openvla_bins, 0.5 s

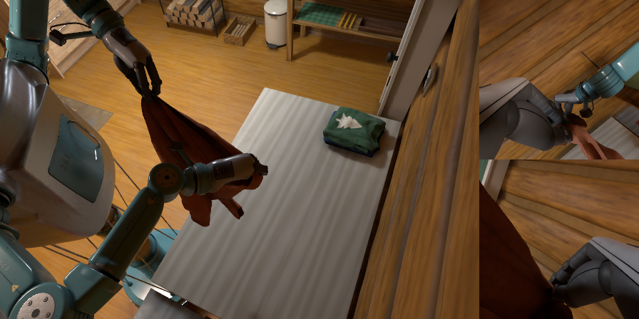R 42 20 737, 54 9 84, 82 -28 -50, 0, tips 13 43 124, 22 47 125, 3 50 127. L -193 -135 668, 19 75 63, -79 -26 55, 0, tips 14 -39 125, 22 -50 126, 4 -47 126. Base. Camera 1223, -11 -55 -83

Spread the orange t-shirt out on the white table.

132 141 75 89 123 134 0 128 128 128 128 128 128 128 128 128 116 150 113 125 112 117 0 128 128 128 128 128 128 128 128 128 128 128 128
